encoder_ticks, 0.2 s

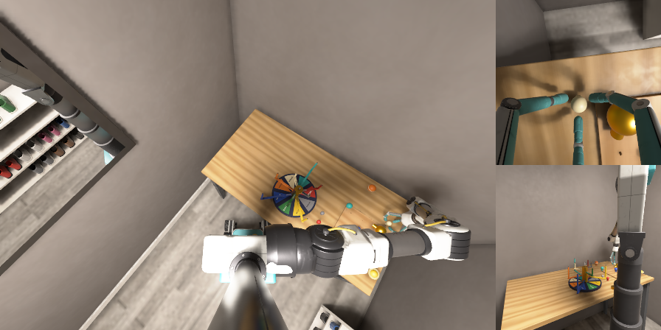R joints 44 86 -106 63 128 -36 -149, 158 -809 795, 0 0 -100, -29 96 0, 38, tips 0 -25 199, 22 13 200, -22 13 200. Torso joints 527. Base. Camera 28 -15 2026, 36 1 -93, 1 -100 -1
2547,3026,837,2763,3501,1644,349,38,0,-25,199,22,13,200,-22,13,200,527,0,0,2048

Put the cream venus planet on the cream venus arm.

2545,3022,836,2759,3505,1646,347,29,0,-21,199,18,10,200,-17,10,200,527,0,0,2048
